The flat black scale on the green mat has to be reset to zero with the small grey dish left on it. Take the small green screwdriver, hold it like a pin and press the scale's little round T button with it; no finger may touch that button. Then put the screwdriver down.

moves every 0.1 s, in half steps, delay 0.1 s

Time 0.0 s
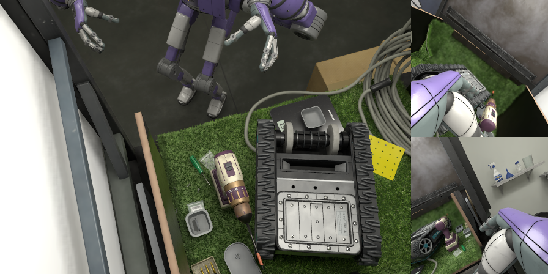C566 R409750454583546470473487405096t515488623i521606624m504606625r487607622e345788532 L516716407439537429423495564096t515512623i521394624m504394625r487393622e570758465

hold
Lm500502500
L500500500i498500500m500519499r500511501
Li496500500m500544485r500542494
Li495500500m502554462r502563467
Lm502540457r503550448
Li498500500m502516470r502522457
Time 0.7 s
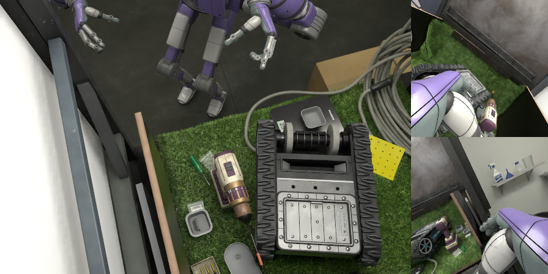C566 R409750454583546470473487405096t515488623i521606624m504606625r487607622e345788532 L516716407439537429423495564076t515512623i517395624m505448598r488451601e570758465

Lr501502478
Lm500501494r500500492
Li500501500m500500496r500499496
L496504498500502496500t500494501i500506501m500500497r500500498
L494512494499506491500t500489501i500511501
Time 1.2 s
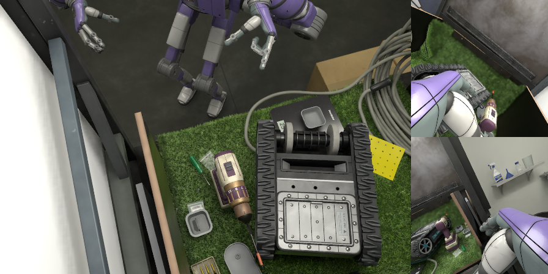C566 R409750454583546470473487405096t515488623i521606624m504606625r487607622e345788532 L516716407439537430423495564071t515512623i515396624m506456575r490460566e570758465

L488522488498510485500t500488501i500514501
L483530482497514479500t500487500i500514500
L478538478497516472500t500488500i500513500
L475540478497518467500t500488500i500506500
L474542476497520467500t500494500i500504500
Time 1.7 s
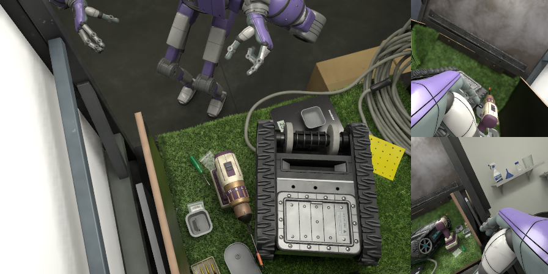C566 R409750454583546470473487405096t515488623i521606624m504606625r487607622e345788532 L512722403439545435430508571043t515494624i515416625m506456575r490460566e570761465

L474544476495522468500t500501500i500501500
L474544476495522468500t500497500i500505500m500500499
L474544476497520467500t500499500i500501500
L474542476497520467500t500497500i500503500
L473542479495520468500t500499500i500499500
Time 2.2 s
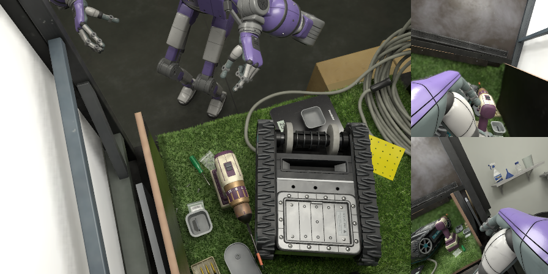C566 R409750454583547470473487405096t515488623i521606624m504606625r487607622e345788532 L505736397445563445452530582034t515487624i516421625m506456574r490460566e570766466

L472544477494520466500
L472544477496520465500m500500501
L472544477497520467500
L472544477496520470500
L472544477495520468500
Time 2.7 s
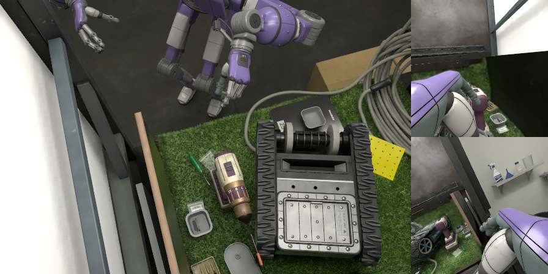C566 R409750454583546470473487405096t515488623i521606624m504606625r487607622e345788532 L498748391457576452479544587034t515487624i516420625m506456575r490460566e570765466

L472544477497520467500
L472544477497520467500
L473542479495520468500
L473544479494520466500
L473544479497520467500
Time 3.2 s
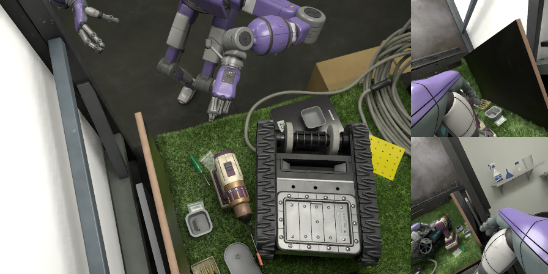C566 R409750454583546470473487405096t515488623i521606624m504606625r487607622e345788532 L492758385471584455506549587034t515487624i516420625m506456575r490460566e569759463

L473544479497520467500
L472544477495520468500
L472544477495520468500
L473544479497520467500
L473544479497520467500
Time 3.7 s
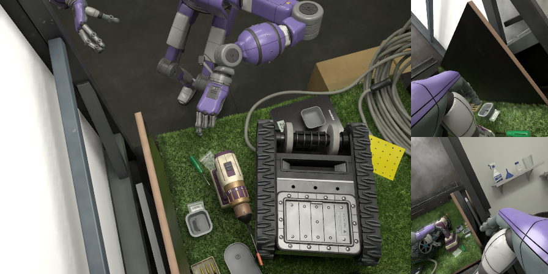C566 R409750454583547470473487405096t515488623i521606624m504606625r487607622e345788532 L485771379491589456538544581034t515487624i516420625m506456575r490460566e565747458

L471546478497520467500e464460468
L471546478495520468500e462466467
L471546478495520468500
L472546480495522468500
L474546480497520467500
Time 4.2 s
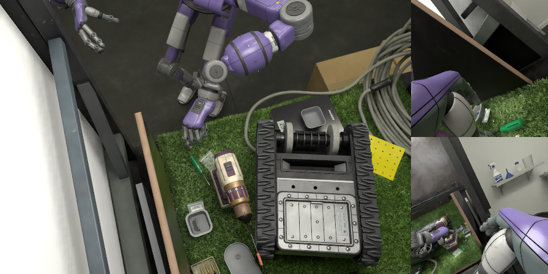C566 R409750454583547470473487405096t515488623i521606624m504606625r487607622e345788532 L479783373510588453564531571034t515487624i516420625m506456575r490460566e556736450

L477542481497520467500
L480538482497520467500
L486534485496520470500
L492528486495518473500
L497522490496514477500
